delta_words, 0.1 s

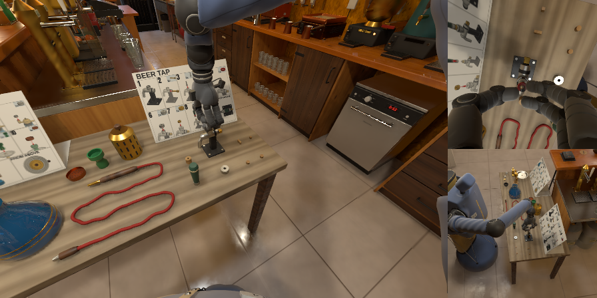R -65 398 525, 0 100 1, 60 1 -80, 6, tips 0 -17 159, 15 15 160, -15 9 159. Head 2 45. Camera 537, 0 71 71, 100 0 0

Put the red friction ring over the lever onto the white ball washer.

R down 12 close 4t500502499i500497498m500500500
